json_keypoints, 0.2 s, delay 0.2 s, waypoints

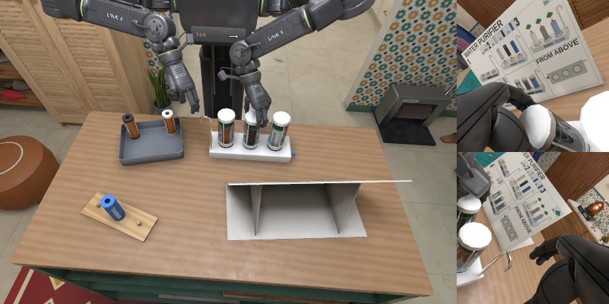R 446 -62 248, 0 0 -100, 82 57 0, 70, tips 13 -2 105, 20 80 106, 6 80 106, -8 34 55, -18 33 50. L 424 137 169, 1 0 -100, -82 -57 0, 62, tips 13 -2 104, 20 -76 105, 5 -77 105, -8 -33 55, -18 -32 50. Base. Camera 1013 85 775, -59 -3 -80, -6 100 2
{"right": {"points": [446.4, -61.2, 368.1, 409.5, -87.3, 248.2, 483.2, -35.9, 248.0], "thumb": [12.7, -2.2, 104.7], "index": [20.4, 80.2, 105.7], "middle": [5.6, 80.4, 105.5], "ring": [-8.4, 34.0, 55.5], "little": [-17.9, 32.8, 50.0]}, "left": {"points": [423.5, 137.0, 289.3, 390.8, 113.5, 169.1, 457.9, 159.9, 169.5], "thumb": [12.6, -2.2, 104.3], "index": [20.1, -76.2, 105.4], "middle": [5.1, -76.6, 105.3], "ring": [-8.1, -33.3, 55.2], "little": [-18.2, -32.4, 49.7]}, "base": [0.0, 0.0, 0.000]}

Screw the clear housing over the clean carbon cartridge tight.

{"right": {"points": [446.6, -60.7, 368.0, 409.4, -86.7, 248.2, 483.8, -35.8, 247.9], "thumb": [12.9, -2.8, 104.6], "index": [20.3, 80.4, 105.7], "middle": [5.6, 80.2, 105.5], "ring": [-8.4, 34.0, 55.6], "little": [-17.7, 32.9, 50.1]}, "left": {"points": [423.6, 136.1, 289.3, 395.0, 115.9, 169.0, 453.9, 156.8, 169.6], "thumb": [12.6, -8.2, 104.3], "index": [20.1, -71.2, 105.4], "middle": [5.2, -71.6, 105.3], "ring": [-8.2, -33.5, 54.6], "little": [-17.8, -31.7, 48.8]}, "base": [0.0, 0.1, 0.000]}
